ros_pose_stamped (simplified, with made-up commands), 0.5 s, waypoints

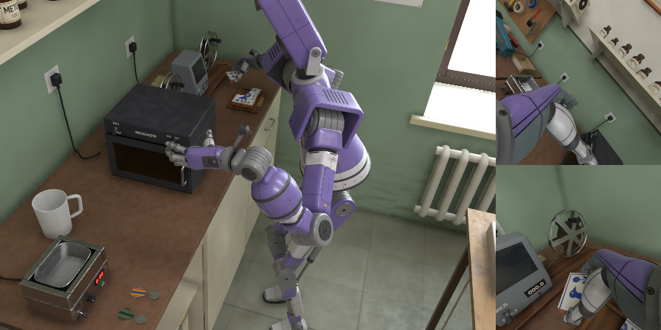R 191 -660 103, 66 6 -74, 7 -100 -2, 51, tips 15 2 125, 14 91 126, 6 45 62, -10 43 56. L 436 256 421, 27 -95 -17, -95 -29 11, 96, tips 15 12 123, 21 -106 124, 4 -106 125, -13 -107 122. Base. Camera 470 1321 1205, -14 -76 -63, -99 15 4
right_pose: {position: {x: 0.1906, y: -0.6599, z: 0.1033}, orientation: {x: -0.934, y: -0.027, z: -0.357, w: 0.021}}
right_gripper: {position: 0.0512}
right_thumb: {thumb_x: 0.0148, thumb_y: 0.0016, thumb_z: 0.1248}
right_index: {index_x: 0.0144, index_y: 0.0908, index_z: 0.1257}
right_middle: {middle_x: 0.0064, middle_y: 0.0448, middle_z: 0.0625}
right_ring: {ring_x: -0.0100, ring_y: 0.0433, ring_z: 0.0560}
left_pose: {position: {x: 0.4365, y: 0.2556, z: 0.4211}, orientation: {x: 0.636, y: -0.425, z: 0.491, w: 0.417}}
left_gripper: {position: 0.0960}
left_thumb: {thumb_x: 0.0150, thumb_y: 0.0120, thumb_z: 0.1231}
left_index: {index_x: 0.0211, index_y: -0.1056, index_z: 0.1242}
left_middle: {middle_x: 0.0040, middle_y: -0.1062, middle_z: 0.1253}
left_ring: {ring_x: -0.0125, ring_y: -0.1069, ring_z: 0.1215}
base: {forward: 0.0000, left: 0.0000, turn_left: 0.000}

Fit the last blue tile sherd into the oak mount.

right_pose: {position: {x: 0.1630, y: -0.6677, z: 0.0833}, orientation: {x: -0.921, y: 0.151, z: -0.354, w: -0.055}}
right_gripper: {position: 0.0361}
right_thumb: {thumb_x: 0.0158, thumb_y: 0.0211, thumb_z: 0.1252}
right_index: {index_x: 0.0157, index_y: 0.0712, index_z: 0.1256}
right_middle: {middle_x: 0.0064, middle_y: 0.0449, middle_z: 0.0624}
right_ring: {ring_x: -0.0100, ring_y: 0.0434, ring_z: 0.0561}
left_pose: {position: {x: 0.4367, y: 0.2558, z: 0.4208}, orientation: {x: 0.636, y: -0.425, z: 0.491, w: 0.417}}
base: {forward: -0.0002, left: -0.0002, turn_left: 0.000}
